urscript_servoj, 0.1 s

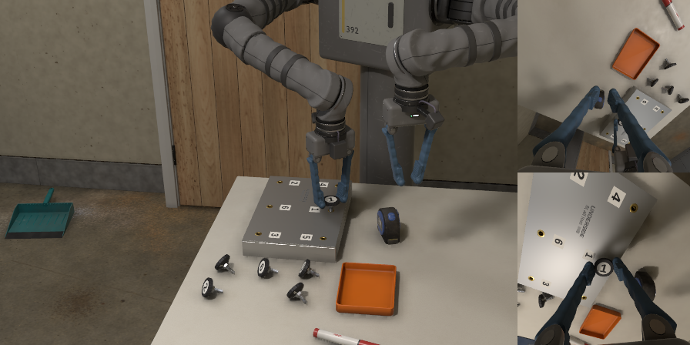R joints 88 -2 -103 78 -116 92 -7, 488 117 874, 0 0 -100, -86 50 0, 38. L joints 105 55 -105 97 -115 105 -127, 541 329 1006, 0 0 -100, 70 -71 0, 18. Camera 1888 978 1776, -71 -54 -45, -58 81 -5
servoj([1.5400, -0.0395, -1.7988, 1.3646, -2.0306, 1.6089, -0.1173]) # right
rq_move(177) # right
servoj([1.8394, 0.9557, -1.8338, 1.6968, -2.0015, 1.8256, -2.2192]) # left
rq_move(219) # left

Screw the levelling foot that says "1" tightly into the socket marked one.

servoj([1.4886, -0.0277, -1.7309, 1.3652, -2.1239, 1.6806, 0.4959]) # right
rq_move(197) # right
